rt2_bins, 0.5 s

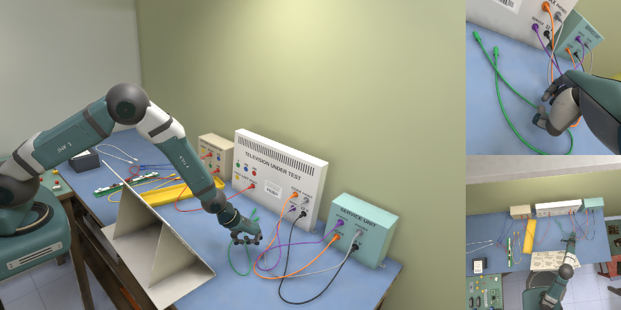R 595 -291 23, 6 8 -99, 79 -62 0, 3, tips 18 34 106, 19 61 108, 6 44 74. Base. Camera 13 -795 720, 63 64 -43, 73 -68 5

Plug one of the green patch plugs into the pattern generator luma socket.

0 141 140 117 128 128 133 246 128 128 128 128 128 128 128 128 128 128 128 128
